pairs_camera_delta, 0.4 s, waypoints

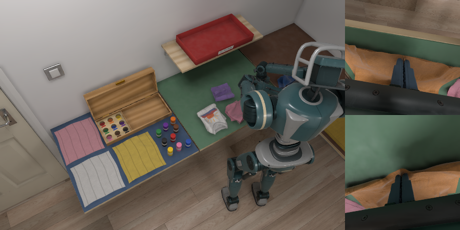R 599 -152 1956, 11 74 66, 89 -37 26, 2. L 642 -77 1908, -18 21 96, -90 36 -25, 2. Base. Camera 1570, 2 -54 -84

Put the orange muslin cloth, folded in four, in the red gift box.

R: position x=+3 y=-13 z=-27 rotation rx=-0.2 ry=+0.1 rz=+0.0 grip=-2 | L: position x=-1 y=+2 z=+2 rotation rx=-0.4 ry=-0.1 rz=+0.0 grip=-2 | base forward=+0 left=+0 turn_left=+0.0
